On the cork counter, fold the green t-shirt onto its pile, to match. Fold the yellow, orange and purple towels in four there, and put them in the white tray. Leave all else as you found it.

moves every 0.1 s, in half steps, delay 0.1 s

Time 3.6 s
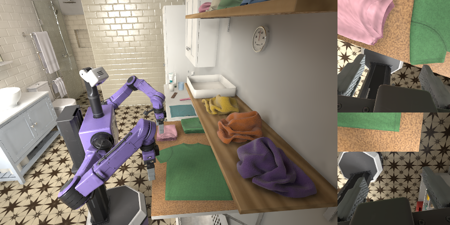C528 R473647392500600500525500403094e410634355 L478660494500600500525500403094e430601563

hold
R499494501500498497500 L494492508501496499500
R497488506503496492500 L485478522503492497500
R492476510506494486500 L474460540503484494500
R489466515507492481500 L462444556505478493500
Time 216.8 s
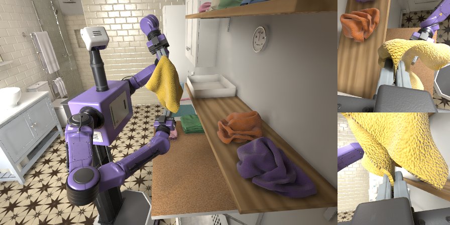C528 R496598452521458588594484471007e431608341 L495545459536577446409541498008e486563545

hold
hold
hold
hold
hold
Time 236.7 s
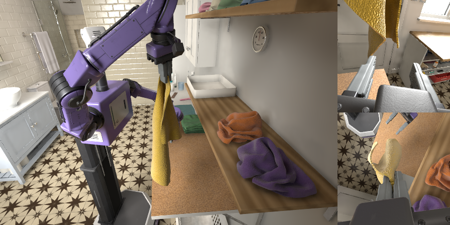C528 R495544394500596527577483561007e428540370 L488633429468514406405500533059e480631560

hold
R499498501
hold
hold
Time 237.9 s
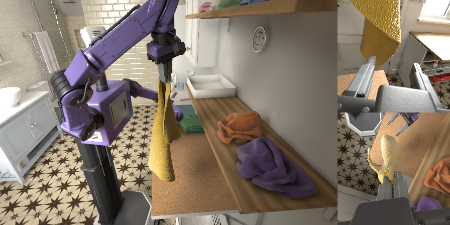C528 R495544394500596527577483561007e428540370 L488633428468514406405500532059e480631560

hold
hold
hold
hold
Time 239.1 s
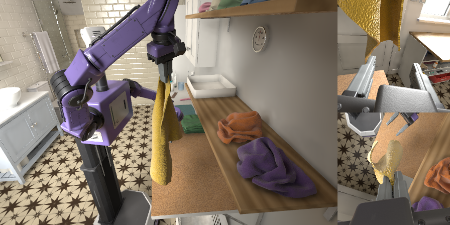C528 R495544394500596527577483561007e428540370 L488633428468514406405500532059e480631560

hold
hold
hold
hold
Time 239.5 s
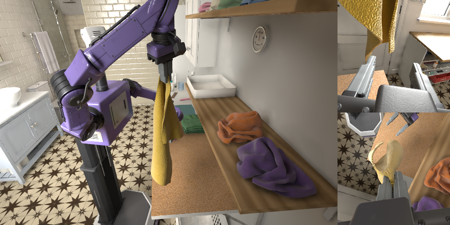C528 R495544394500596527577483561007e428540370 L488633428468514406405500532059e480631560

hold
hold
hold
hold
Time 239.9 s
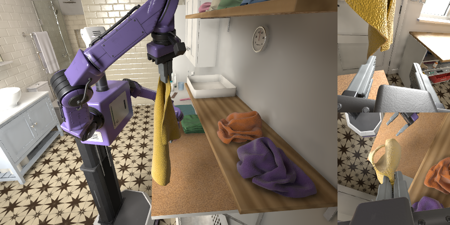C528 R495544394500596527577483561007e428540370 L488633428468514406405500532059e480631560

hold
hold
hold
hold
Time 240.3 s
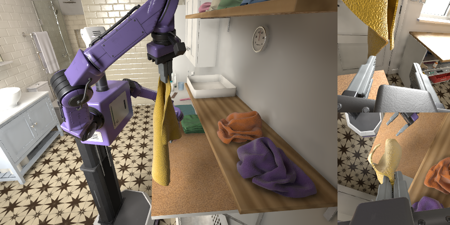C528 R495544394500596527577483561007e428540370 L488633428468514406405500532059e480631560

hold
hold
hold
hold
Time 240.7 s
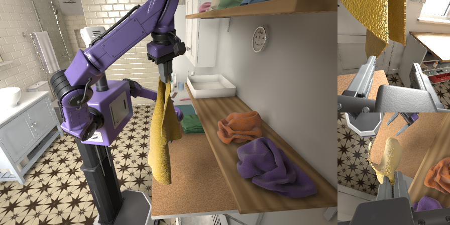C528 R495544394500596527577483561007e428540370 L488633428468514406405500532059e480631560

hold
hold
hold
hold
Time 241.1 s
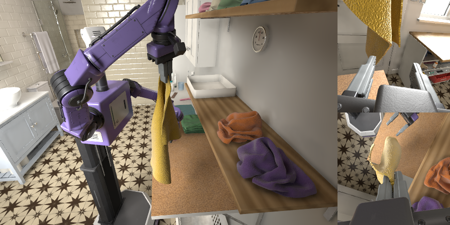C528 R495544394500596527577483561007e428540370 L488633428468514406405500532059e480631560

hold
hold
hold
hold
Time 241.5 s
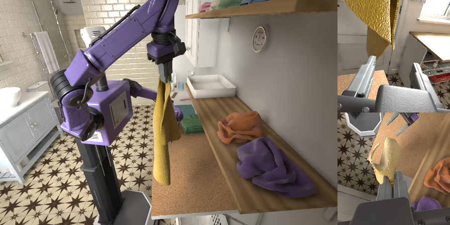C528 R495544394500596527577483561007e428540370 L488633428468514406405500532059e480631560

hold
hold
hold
hold
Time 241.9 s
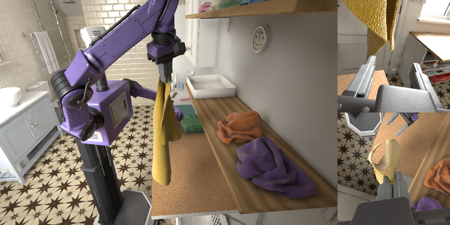C528 R495544394500596527577483561007e428540370 L488633428468514406405500532059e480631560

hold
hold
hold
hold
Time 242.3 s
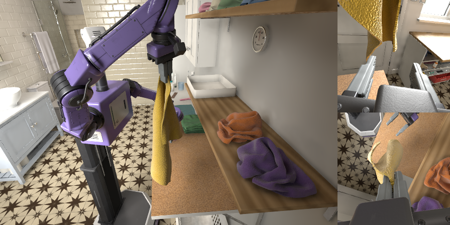C528 R495544394500596527577483561007e428540370 L488633428468514406405500532059e480631560

hold
hold
hold
hold
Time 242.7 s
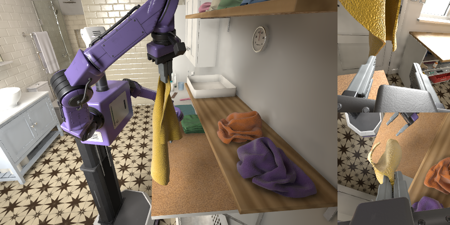C528 R495544394500596527577483561007e428540370 L488633428468514406405500532059e480631560

hold
hold
hold
hold
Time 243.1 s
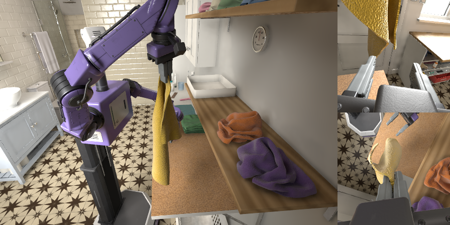C528 R495544394500596527577483561007e428540370 L488633428468514406405500532059e480631560

hold
hold
hold
hold
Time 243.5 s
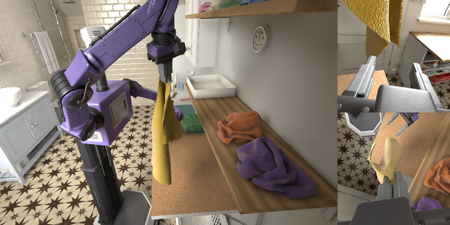C528 R495544394500596527577483561007e428540370 L488633428468514406405500532059e480631560

hold
hold
hold
hold
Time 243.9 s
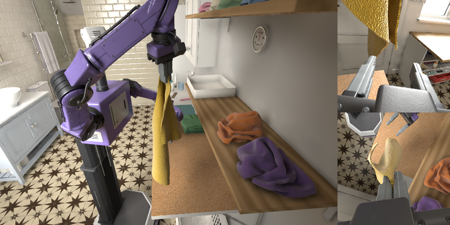C528 R495544394500596527577483561007e428540370 L488633428468514406405500532059e480631560

hold
hold
hold
hold
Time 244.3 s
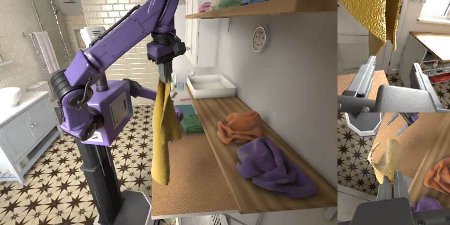C528 R495544394500596527577483561007e428540370 L488633428468514406405500532059e480631560

hold
hold
hold
hold
hold
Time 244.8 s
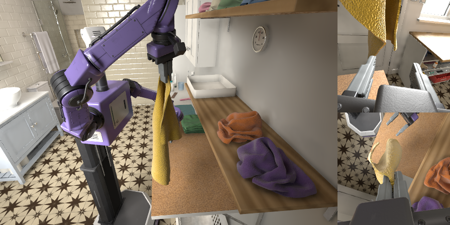C528 R495544394500596527577483561007e428540370 L488633428468514406405500532059e480631560

hold
hold
hold
hold
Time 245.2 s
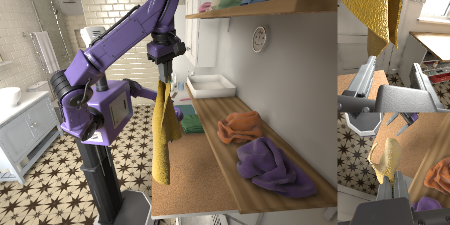C528 R495544394500596527577483561007e428540370 L488633428468514406405500532059e480631560

hold
hold
hold
hold
hold
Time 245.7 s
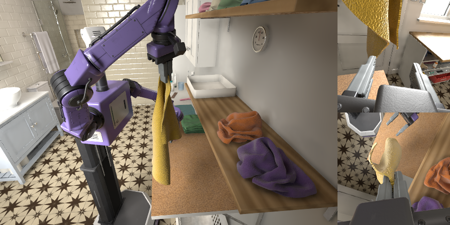C528 R495544394500596527577483561007e428540370 L488633428468514406405500532059e480631560

hold
hold
hold
hold
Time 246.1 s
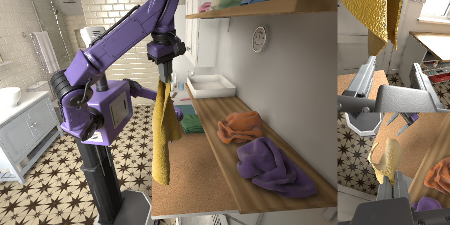C528 R495544394500596527577483561007e428540370 L488633428468514406405500532059e480631560

hold
hold
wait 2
L495500486501502499493
L487500471
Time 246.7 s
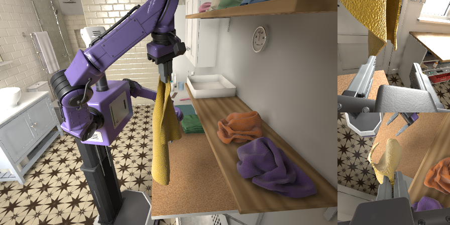C528 R495544394500596527577483561007e428540370 L488633428468514406405500533057e481631559

L479500449506502497500
L472502436506500497493
L470502428506500497500
L471506426506500497494e526494436
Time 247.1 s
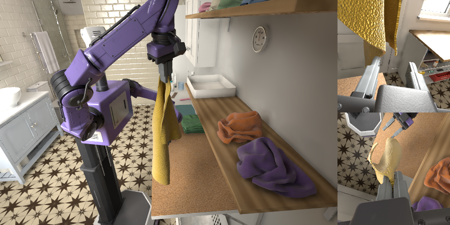C528 R495544394500596527577483561007e428540370 L484633419467517407406500533045e484629554

L471508426
L473512428
L476512438
L483510451
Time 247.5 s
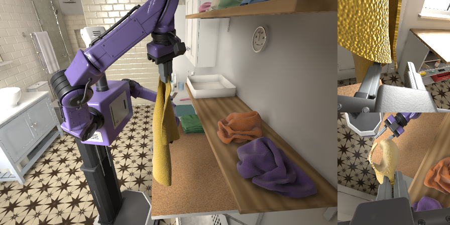C528 R495544394500596527577483561007e428540370 L479635406467519408406500534039e488629542

L489506472
hold
hold
hold
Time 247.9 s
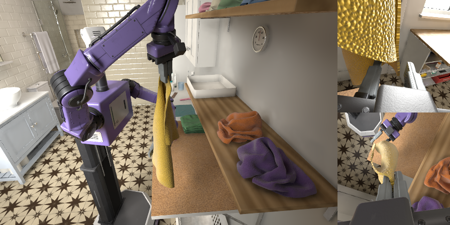C528 R495544394500596527577483561007e428540370 L478636401467519408406500534039e489629536

hold
hold
L500500500500500500493
L500500500
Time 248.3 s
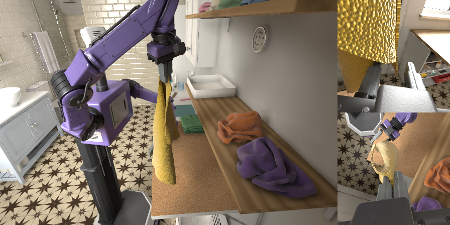C528 R495544394500596527577483561007e428540370 L478636401467519408406500533038e489629536

L500500500500500500493
hold
L500500500500500500493
hold
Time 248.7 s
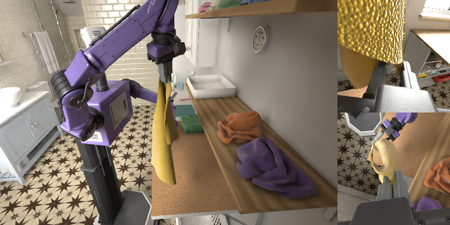C528 R495544394500596527577483561007e428540370 L478636401467519408406500533018e489629536

L500500500500500500493
hold
L500500500500500500496
hold
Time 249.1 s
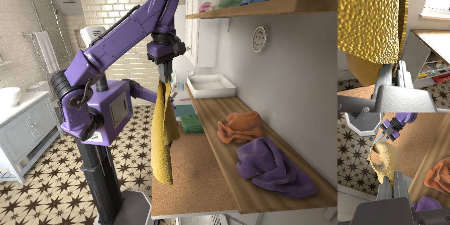C528 R495544394500596527577483561007e428540370 L478636401467519408406500533006e489629536

L500500500500500500497
hold
hold
hold
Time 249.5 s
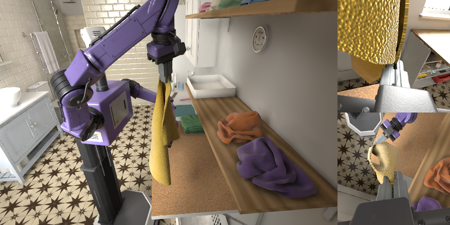C528 R495544394500596527577483561007e428540370 L478636401467519408406500533004e489629536

hold
L499498501500500500504
hold
hold
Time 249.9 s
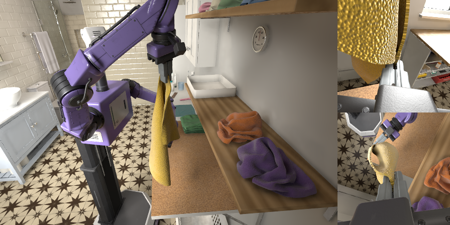C528 R495544394500596527577483561007e428540370 L478636401467519408406500533004e489629536

L500500500
hold
hold
hold
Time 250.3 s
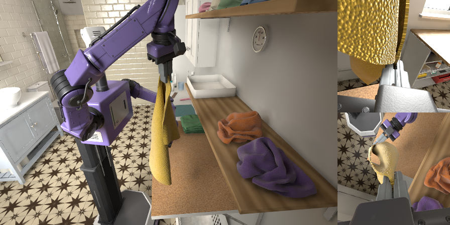C528 R495544394500596527577483561007e428540370 L478636401467519408406500533004e489629536

hold
hold
hold
hold
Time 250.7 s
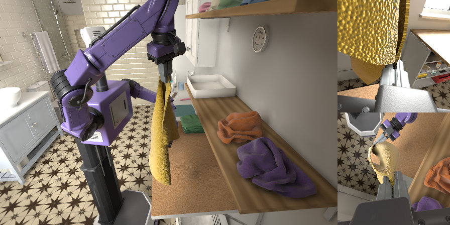C528 R495544394500596527577483562007e428540370 L478636401467519408406500533004e489629536

hold
hold
hold
hold
hold
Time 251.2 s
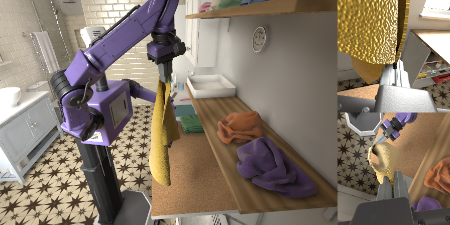C528 R495544394500596527577483562007e428540370 L478636401467519408406500533004e489629536

hold
hold
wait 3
B498500505
B492500519
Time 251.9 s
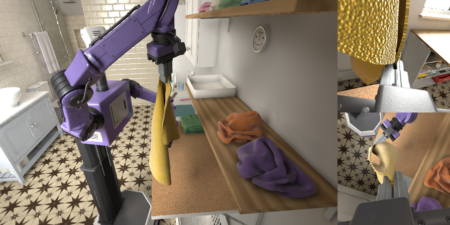C528 R495544394500596527577483562007e428540370 L478636401467519408406500533004e489629536

B484499537
R495496507 L497498506 B477499554
R494496511499498499500 B472498564
B470498568
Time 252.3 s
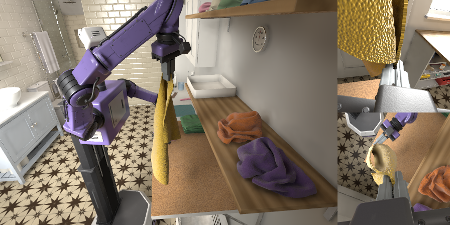C528 R497544403497596527571483568007e431540374 L479636409476520405403500525004e477629545

L500498503500498500500 B471498565
R500500497 L501500499 B475499556
B481499543
B489500526
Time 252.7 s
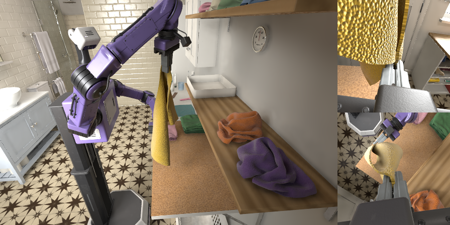C528 R495544427493596526555483581007e438540385 L476636429496519402400500504004e446629562

R504502496 L503502497
R504502496 L503502497
hold
hold
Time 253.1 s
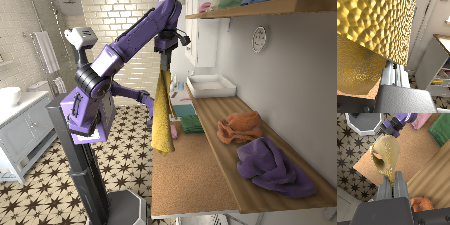C528 R494544430492596526553483583007e438540386 L475636432499519402400500501004e444629563

hold
hold
R499498501
L501500499
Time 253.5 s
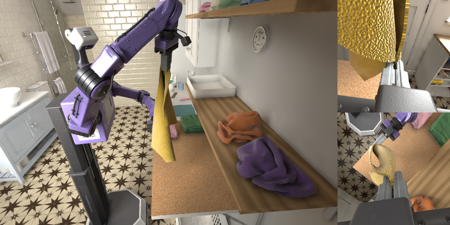C528 R494544430492596526553482583007e438540385 L475636431498519402400500502004e444629563

hold
hold
hold
hold
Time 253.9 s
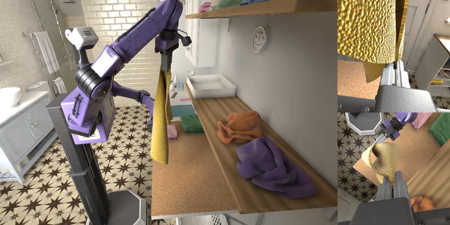C528 R495544429492596526553482583007e438540386 L476636431498520402400500502004e444629562

hold
hold
R500508494500504500500 L499506514506500500500
R498518489500508500500 L498512531510498499500
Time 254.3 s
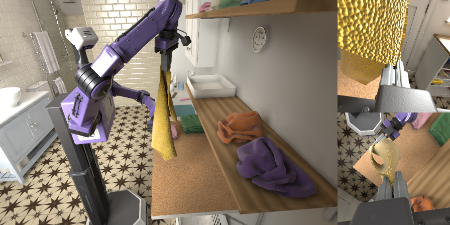C528 R495544430492596526553482583007e438540386 L475636431499519402400500502004e444629562

R498532480499514499500 L497518554519498497500
R497540476499518499500 L495520566524496497500
R497544473499520499500 L496518573527496497500
R497544473497520500500 L496516573528496499500
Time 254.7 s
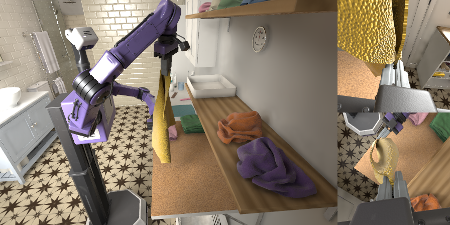C528 R494550426495597526560483578007e437545376 L475639441501530405400502500004e443620572

R496544471497520500500 L499510571528496499500
R497544473497520500500 L499508571528496499500
R497546473497520497500 L502502568527496497500
R497546473497520497500 L502498565527496497500
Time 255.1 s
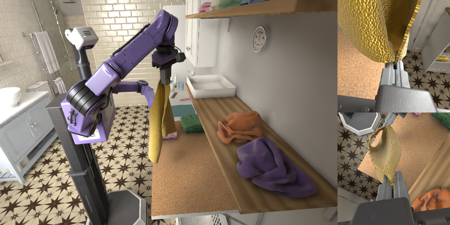C528 R494557422498597525568484571007e436549370 L475641452503544410400502498004e441612578

R496546471499520499500 L502494562530496497500
R496544471497520500500 L503490560530498497500
R496544471497520500500 L504488555530498497500
R497544473497520500500 L506484554528496499500
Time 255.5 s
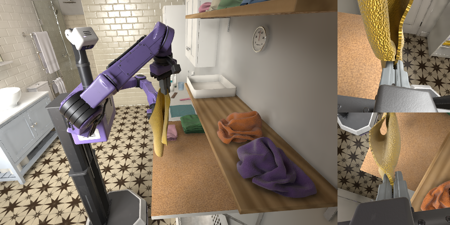C528 R493566416502597523577484562007e433556361 L475640464506560421400505496004e437600585

R497546473497520500500 L509480551527496497500
R497546473497522500500 L509478549527496497500
R497546473499522499500 L508476544528496499500
R499544472497520497500 L508472541530496497500
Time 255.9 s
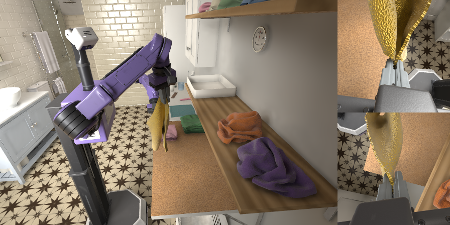C528 R493574412505598521583484553007e431560357 L476637472509571430400507495004e435594587

R497544470497520497500 L508468539530496497500
R496544471497520500500 L510466534527496497500
R497546473497520500500 L510464532527496497500
R497546473497520500500 L513462529527496497500
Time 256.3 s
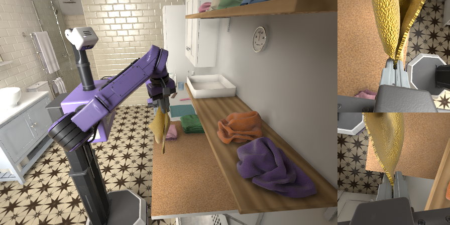C528 R493582407509598519589483542007e428567352 L478632480511582444401509494004e435585586

R497546473497520500500 L514458525529496496500
R497544473497520500500 L513456521527496497500
R497546473497522500500 L513454515527496497500
R497546473497522497500e491548481 L514452512528496499500
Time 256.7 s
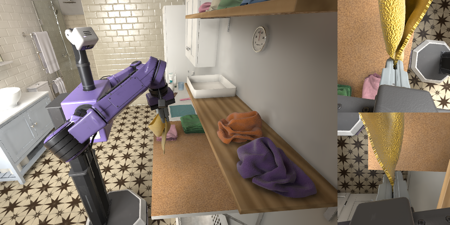C528 R492591401512598516594484529007e425574347 L480624485514591461401513493004e436574581

R496546471497522497500e492552483 L515450508530496497500
R496546471497520500500 L515448505529496496500
R497546470497520500500 L518448500527496497500
R497544473497520500500 L517446495527496497500
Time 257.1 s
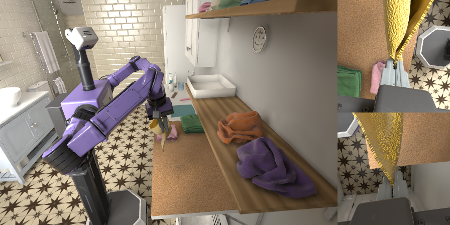C528 R492598397515598513597483518007e423581345 L482616486516596475401515494004e437566575

R498536477499518499500 L515452492523496498500
R498528483499514499500 L510462493519496497500
R498518489 L506478495
hold
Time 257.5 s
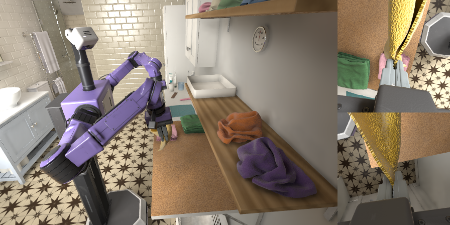C528 R492606392517598510598483507007e420588343 L485607485517598491402517494004e437556564

L501498501501500499500
R500498503
hold
hold
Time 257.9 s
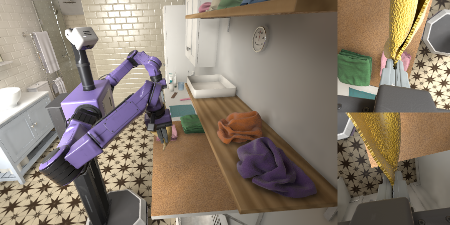C528 R491606392517598510598483507007e420588343 L486606485518598492402517494004e437556564

L499498499
hold
hold
hold
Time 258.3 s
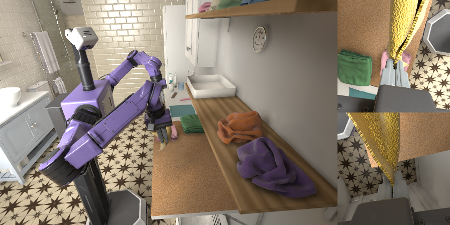C528 R491606392517598510598483507007e420588343 L486606485518598492402518494004e437556564

hold
hold
hold
hold
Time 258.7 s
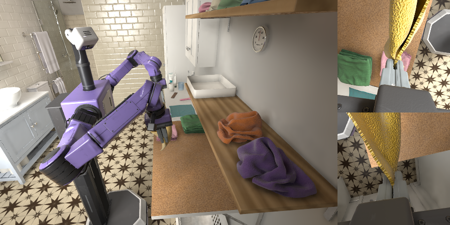C528 R491606392517598510598483507006e420588343 L486606485518598492402518494004e437556564

hold
hold
hold
hold
